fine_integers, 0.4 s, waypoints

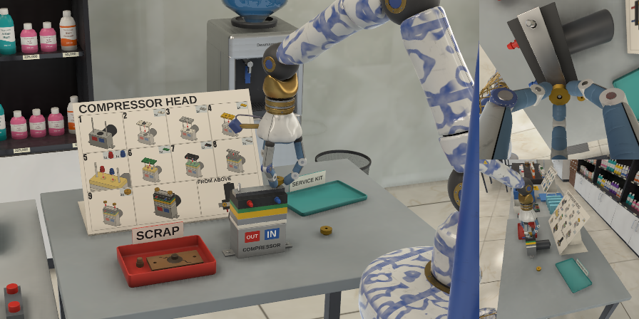R 503 101 162, 1 -1 -100, 44 -90 1, 20, tips 0 -18 146, 17 9 146, -15 9 146. Base. Camera -753 1001 797, 79 -50 -36, -54 -84 1
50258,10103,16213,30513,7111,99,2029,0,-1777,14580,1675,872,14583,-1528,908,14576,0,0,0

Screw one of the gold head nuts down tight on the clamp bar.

50485,9744,16344,30535,6890,39,559,0,-1182,14331,918,421,14231,-884,505,14277,-12,-3,-2
